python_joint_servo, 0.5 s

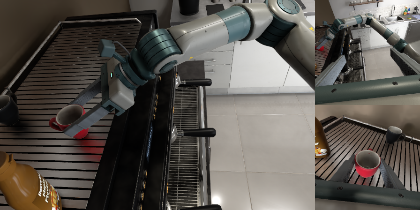R joints -42 124 57 93 -96 43 36, 789 -411 508, 87 11 -49, 12 -99 1, 67. L joints 105 32 -40 83 -40 89 -18, 474 81 708, -24 -89 -39, -97 25 4, 128. Torso joints 883. Camera 561 -32 897, 5 -70 -71, -99 7 -13
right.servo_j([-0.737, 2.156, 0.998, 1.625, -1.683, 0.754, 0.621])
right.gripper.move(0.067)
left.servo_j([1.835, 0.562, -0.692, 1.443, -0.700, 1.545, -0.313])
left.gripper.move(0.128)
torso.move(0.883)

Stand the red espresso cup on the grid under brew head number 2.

right.servo_j([-0.600, 2.047, 1.016, 1.789, -1.683, 0.892, 0.649])
right.gripper.move(0.057)
left.servo_j([1.833, 0.563, -0.692, 1.445, -0.700, 1.545, -0.313])
